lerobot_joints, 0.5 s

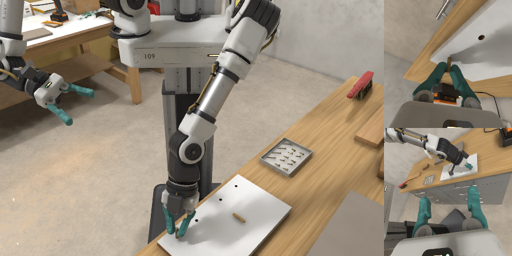R joints 48 42 6 113 -122 -76 -135, 398 -258 253, 31 87 -38, 85 -44 -31, 72. L joints -3 81 31 67 106 -25 -130, 589 -32 47, 39 -13 -91, 32 95 0, 6. Torso joints 867. Camera 1029 -1 652, -80 1 -59, 1 100 -1
{"right_j1.pos": 47.5, "right_j2.pos": 41.7, "right_j3.pos": 6.3, "right_j4.pos": 113.4, "right_j5.pos": -122.1, "right_j6.pos": -75.8, "right_j7.pos": -135.4, "right_grip.pos": 100, "left_j1.pos": -2.9, "left_j2.pos": 80.6, "left_j3.pos": 31.2, "left_j4.pos": 67.3, "left_j5.pos": 106.1, "left_j6.pos": -24.8, "left_j7.pos": -129.8, "left_grip.pos": 8, "t1.pos": 866.6}

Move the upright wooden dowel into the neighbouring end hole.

{"right_j1.pos": 47.5, "right_j2.pos": 41.8, "right_j3.pos": 6.3, "right_j4.pos": 113.1, "right_j5.pos": -122.1, "right_j6.pos": -75.8, "right_j7.pos": -135.2, "right_grip.pos": 100, "left_j1.pos": -3.0, "left_j2.pos": 81.4, "left_j3.pos": 31.5, "left_j4.pos": 66.3, "left_j5.pos": 106.2, "left_j6.pos": -25.0, "left_j7.pos": -130.4, "left_grip.pos": 0, "t1.pos": 866.4}
